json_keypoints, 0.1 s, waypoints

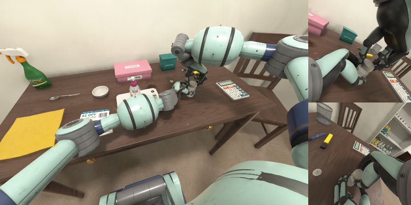R 534 -350 82, 0 0 -100, -16 -99 1, 32, tips 14 22 124, 23 69 125, 6 70 125, -10 43 56. L 533 -346 37, 0 -91 -42, -100 0 0, 33, tips 16 -21 124, 24 -69 126, 7 -70 125, -10 -43 56. Camera 123 -22 445, 66 -20 -72, -28 -96 0
{"right": {"points": [534.4, -349.8, 201.8, 538.4, -324.6, 81.6, 529.8, -376.3, 81.9], "thumb": [14.0, 22.1, 124.0], "index": [23.4, 68.7, 124.8], "middle": [5.9, 70.3, 124.9], "ring": [-10.4, 42.5, 55.6]}, "left": {"points": [532.7, -236.7, 87.2, 506.4, -345.8, 37.1, 559.5, -345.5, 36.8], "thumb": [16.3, -21.3, 124.4], "index": [24.4, -68.8, 125.5], "middle": [6.8, -70.0, 125.1], "ring": [-10.1, -43.3, 56.1]}}

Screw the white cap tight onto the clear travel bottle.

{"right": {"points": [534.7, -350.0, 200.6, 537.3, -330.7, 80.6, 530.9, -369.9, 80.7], "thumb": [14.0, 21.1, 124.0], "index": [23.4, 69.7, 124.8], "middle": [5.9, 71.3, 124.9], "ring": [-10.4, 42.6, 55.5]}, "left": {"points": [534.4, -234.4, 83.1, 515.7, -343.3, 32.6, 554.2, -343.0, 32.2], "thumb": [18.2, -56.4, 112.6], "index": [21.3, -49.1, 118.8], "middle": [5.1, -53.1, 119.1], "ring": [-10.1, -43.4, 56.1]}}
